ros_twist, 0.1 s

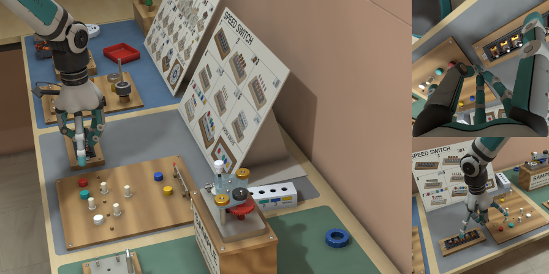R 507 340 878, 0 -1 -100, 100 3 0, 9, tips 0 -12 147, 102 -34 138, 8 11 147, -7 9 147, -102 -33 138. Camera 335 -1027 1642, 28 82 -50, 93 -35 -6

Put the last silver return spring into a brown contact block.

twist: {linear: {x: -0.005, y: 0.124, z: -0.017}, angular: {x: 0.02, y: 0.02, z: -0.35}}
gripper: {position: 0.000}
thumb: {thumb_x: 0.000, thumb_y: 0.000, thumb_z: 0.000}
index: {index_x: 0.000, index_y: 0.000, index_z: 0.000}
middle: {middle_x: 0.000, middle_y: 0.000, middle_z: 0.000}
ring: {ring_x: 0.000, ring_y: 0.000, ring_z: 0.000}
little: {little_x: 0.000, little_y: 0.000, little_z: 0.000}
